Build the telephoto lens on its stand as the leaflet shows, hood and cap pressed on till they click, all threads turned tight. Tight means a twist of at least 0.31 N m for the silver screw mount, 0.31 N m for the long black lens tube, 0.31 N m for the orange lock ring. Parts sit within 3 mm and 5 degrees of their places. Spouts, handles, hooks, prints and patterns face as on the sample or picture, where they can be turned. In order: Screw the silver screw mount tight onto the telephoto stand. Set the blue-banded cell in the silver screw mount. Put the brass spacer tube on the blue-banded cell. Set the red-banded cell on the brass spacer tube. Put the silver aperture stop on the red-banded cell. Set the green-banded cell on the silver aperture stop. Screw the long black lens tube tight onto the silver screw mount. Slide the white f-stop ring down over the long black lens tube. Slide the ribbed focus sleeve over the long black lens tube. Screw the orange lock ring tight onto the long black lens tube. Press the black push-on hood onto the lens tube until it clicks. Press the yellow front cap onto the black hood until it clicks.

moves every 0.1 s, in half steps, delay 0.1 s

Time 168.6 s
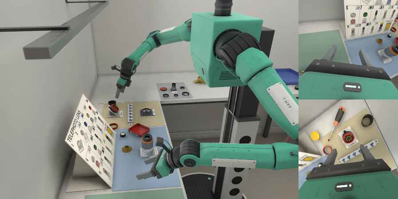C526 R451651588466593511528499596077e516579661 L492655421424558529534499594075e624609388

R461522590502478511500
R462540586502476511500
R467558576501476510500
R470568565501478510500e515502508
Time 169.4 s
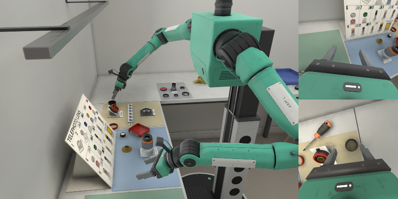C526 R436672621451587498495500600077e528578669 L492655421424558529534499594075e624609388

R498516510
hold
hold
hold
hold
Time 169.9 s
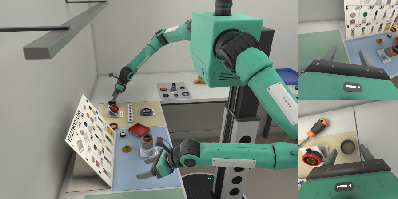C526 R435675623450586496491499600077e528579669 L492655421424558529534499594075e624609388

R502498496
hold
hold
hold
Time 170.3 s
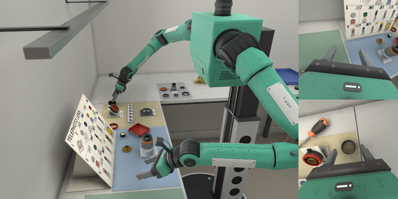C526 R435675622450586496492499600077e528579668 L492655421424558529534499594075e624609388

R499510499
R493522498
R489534499
R487538501
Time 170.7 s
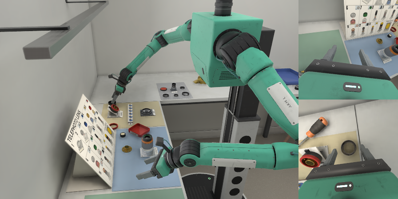C526 R434679622450586496491499600077e527581667 L492655421424558529534499594075e624609388

R490532498
R496518498
R499506499
hold
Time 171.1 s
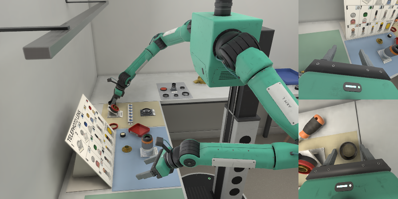C526 R432685622450586496491499600077e524585664 L492655421424558529534499594075e624609388

hold
R503498500500500500469
hold
hold
hold
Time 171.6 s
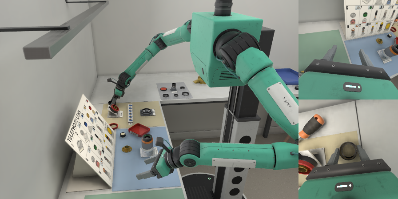C526 R432685622450587496491499600056e524585664 L492655421424558529534499594075e624609388

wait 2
R500486500500496500500
R501472499500492500500e500478508
R501450499500486500500e504464516
R505430493500480500500e512456522
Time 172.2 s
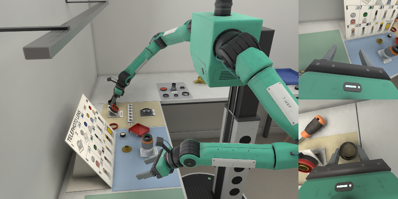C526 R432682622450587495489499599056e524583665 L492655421424558529534499594075e624609388

R509412481500474500500e513450523
R517408463499470501500e515452522
R530420438499468501500
R539440418500468500500
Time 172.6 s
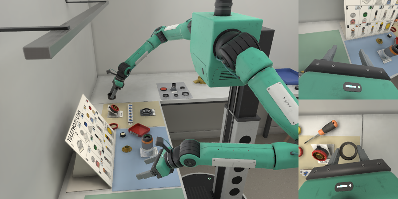C526 R433666617451586486471499596056e527573670 L492655421424558529534499594075e624609388

R544462403500468500500
R547480397499468499500
R550490395499466499500e477506486
R550490398500466500500e474508483
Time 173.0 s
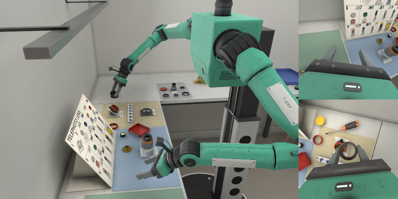C526 R442657598456586475450499586056e527571670 L492655421424558529534499594075e624609388

R550490398500468500500e471512480
R551490399500468500500e466514474
R551490396500468500500e460512471
R550490398500468500500e458514468
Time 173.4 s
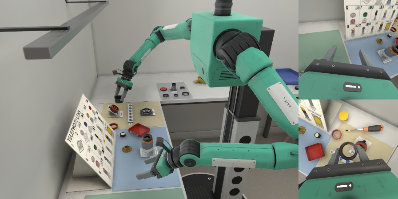C526 R452656577463587466431499572056e521573666 L492655421424558529534499594075e624609388

R551492399499468499500e455516463
R551492399499468499500e454518458
R551490399500468500500e451518452
R553490400500468500500e449518447
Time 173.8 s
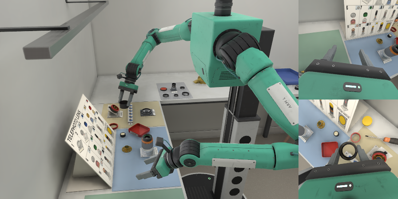C526 R463654555473587458416499554056e512577658 L492655421424558529534499594075e624609388

R553490400499468501500e447514442
R553490400497468500500
R551490399499468499500
R553490400500468500500
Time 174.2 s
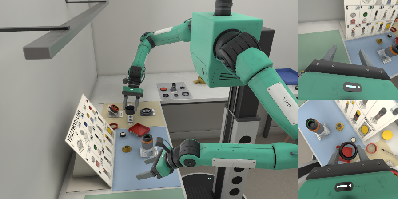C526 R473652533483586452405499532056e501580646 L492655421424558529534499594075e624609388

R551490402500468500500e449512417
R553490403500468500500e450508413
R553492403500468500500e453506407
R553494403500468500500e459508405
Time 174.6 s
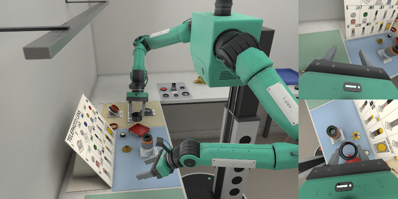C526 R484651512495587450400499509056e490583629 L492655421424558529534499594075e624609388

R548498407499470501500e466510406
R545506419497474500500e476512414
R532514443499480499500
R518518470500486500500
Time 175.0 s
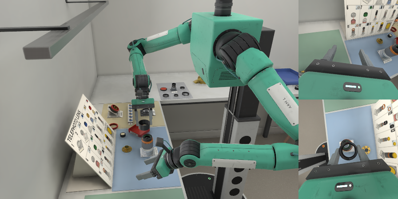C526 R495652490507586450401500485056e482586607 L492655421424558529534499594075e624609388

R509514489
hold
hold
hold
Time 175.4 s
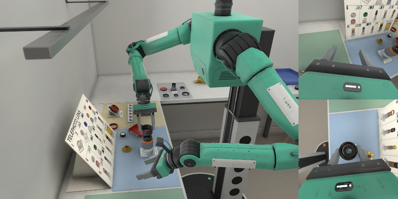C526 R496654487509587451402500481056e482587604 L492655421424558529534499594075e624609388

hold
hold
R501498504
R503498506
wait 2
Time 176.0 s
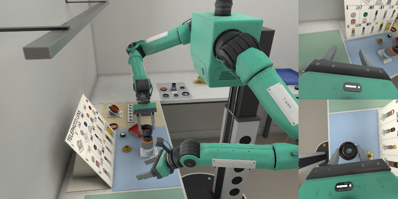C526 R496654488509587451402500481056e482587605 L492655421424558529534499594075e624609388

hold
R501508501
R501518501
R501520501
R503514500
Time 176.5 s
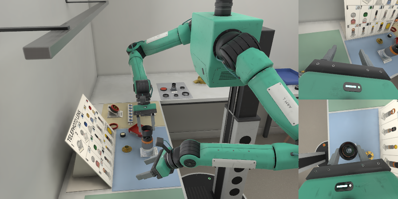C526 R496657488509587451402500481056e483589604 L492655421424558529534499594075e624609388

R503510503
R503508503
R501508501
R501506501
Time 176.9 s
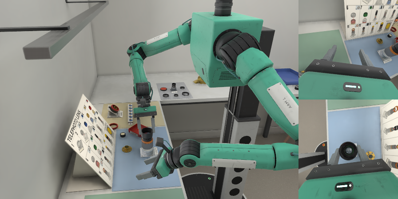C526 R496659488509587451402500481056e483590604 L492655421424558529534499594075e624609388

R501506501
R503504503
R503504503
R501504501
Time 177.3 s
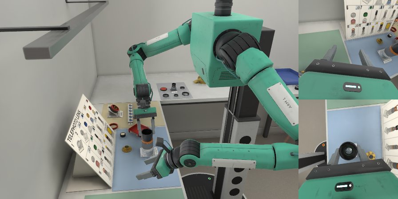C526 R496661488509587451402500481056e483591604 L492655421424558529534499594075e624609388

R501504501
R501500501499500501500
hold
hold
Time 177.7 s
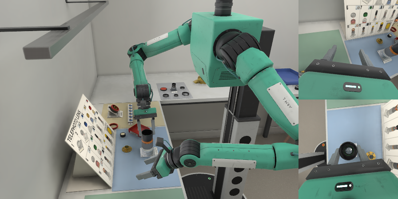C526 R496661488509587451402499481056e484591604 L492655421424558529534499594075e624609388

R500504503
R501508501
R501512501500500500500
R500514503
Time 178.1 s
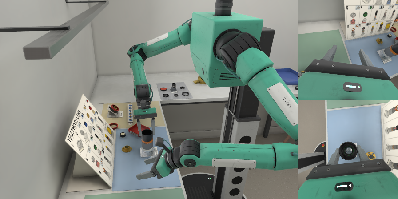C526 R496662488509586451402499481056e484591604 L492655421424558529534499594075e624609388

R500516503
R501518501
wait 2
R500512503
R500508503
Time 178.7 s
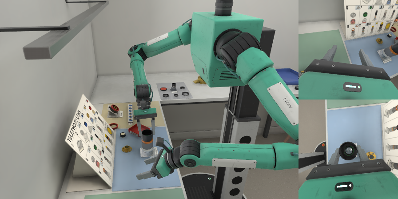C526 R496662488509586451402499481056e484591604 L492655421424558529534499594075e624609388

R501504501
R501502501
R501498501
R501496501
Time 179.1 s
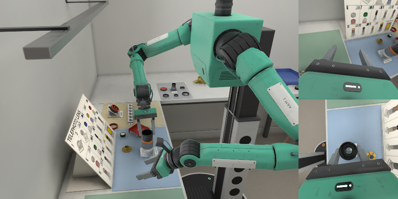C526 R496662488509587451402500481056e484591604 L492655421424558529534499594075e624609388

hold
hold
R500496503499500501517
hold
hold
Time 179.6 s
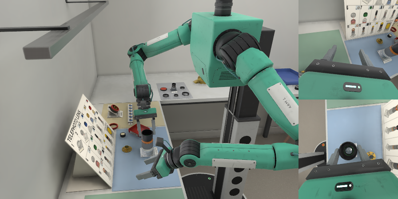C526 R496661488509586451402499481073e484591604 L492655421424558529534499594075e624609388

hold
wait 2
R501484507499502499500
R498470515
R486458538494504500500e501472545
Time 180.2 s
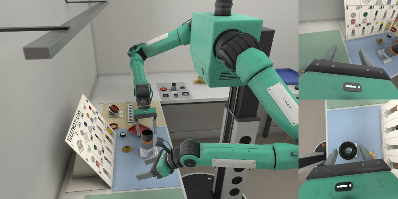C526 R496660488509586450402499481073e484591605 L492655421424558529534499594075e624609388

R475458561492508500500e509468573
R461474582490510498500e521472592
R452496590492508497500
R446512592493508498500
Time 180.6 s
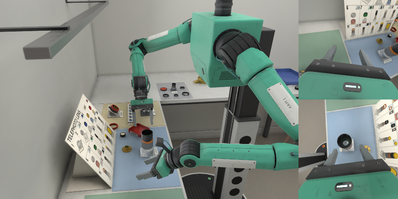C526 R490653499507584446401499486073e486585619 L492655421424558529534499594075e624609388

R445520591492510500500
R446524592492510500500
R446524592492510500505
R445524591492510500500e541490560
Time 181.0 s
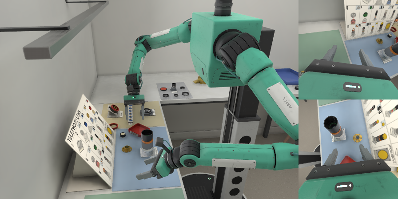C526 R479656519504580440400500493073e495583637 L492655421424558529534499594075e624609388

R445526591490510501500e541492554
R441526587490510501500e540504544
R433524580492508500500
R421524564492508500500
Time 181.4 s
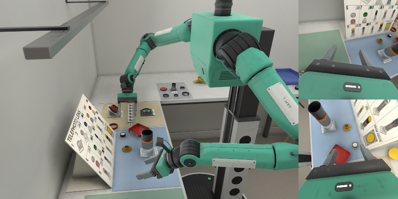C526 R465663540499575434400500501078e506583651 L492655421424558529534499594075e624609388

R409524548493510501500
R401524528493510501500
R396520511491510502500
R395520495491510502500
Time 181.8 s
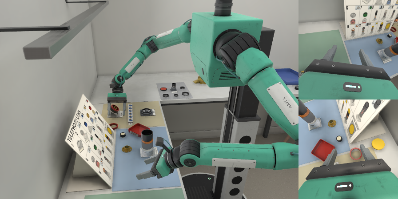C526 R445668549495571430400500507078e506590646 L492655421424558528534499594075e624609388

R394520488491510502500
R400524488491510502500
R414528492493508501500
R441528497496506501500
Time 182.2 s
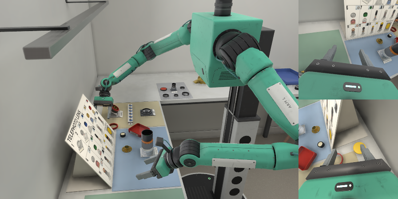C526 R425672548490567426401500514078e501598636 L492655421424558529534499594075e624609388

R467524503499504501500
R488514505
hold
hold
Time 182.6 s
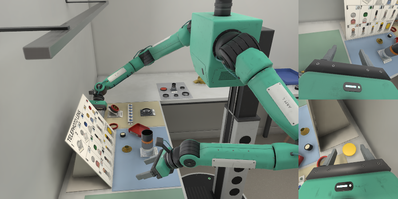C526 R416677548488565425401500516078e499602627 L492655421424558529534499594075e624609388

hold
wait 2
R503498500
R501498499
hold
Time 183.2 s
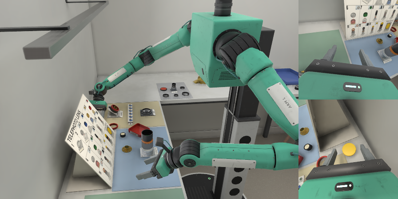C526 R416677548487565425401500516078e499602627 L492655421424558529534499594075e624609388

hold
hold
R503510494
R502522487
R501534480
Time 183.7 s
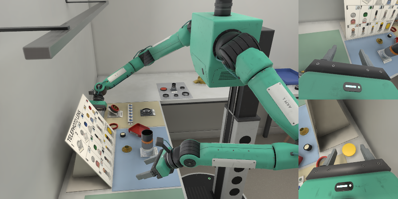C526 R416678547487565425401500516078e498603626 L492655421424558529534499594075e624609388

R498538480
R501532483
R500518492
R501506499499502501500
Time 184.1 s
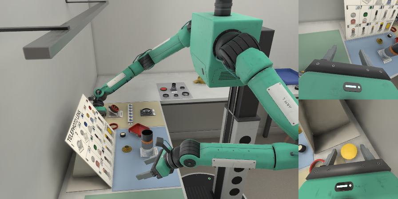C526 R416685543488565425401500516078e498607619 L492655421424558529534499594075e624609388

hold
R501498501
R500498500500500500468
hold
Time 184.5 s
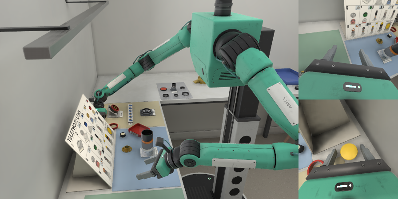C526 R415686542487564425401499517078e498608618 L492655421424558529534499594075e624609388

hold
hold
hold
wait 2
R503486503
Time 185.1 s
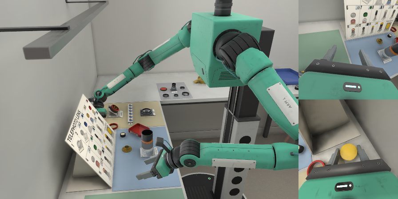C526 R415687542487565425401500517056e498608617 L492655421424558529534499594075e624609388

R504472502
R513454505e497470535
R526440511
R554438524
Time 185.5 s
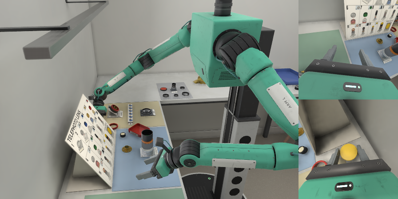C526 R416682542487565425401499517056e498605622 L492655421424558529534499594075e624609388

R581448532
R596460537
R602468532
R606470515
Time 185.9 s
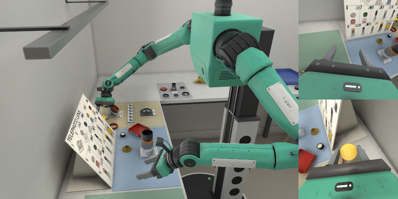C526 R431671548486565425402499518056e505596641 L492655421424558529534499594075e624609388

R605470493
R595466467
R587466447e488460511
R577468430e466460490
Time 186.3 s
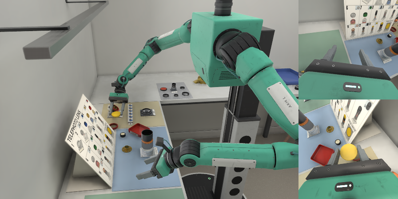C526 R452665547486565425402499517056e512589653 L492655421424558529534499594075e624609388

R570468420e454464474
R566468415e456478467
R568468414e475514466
R568470414
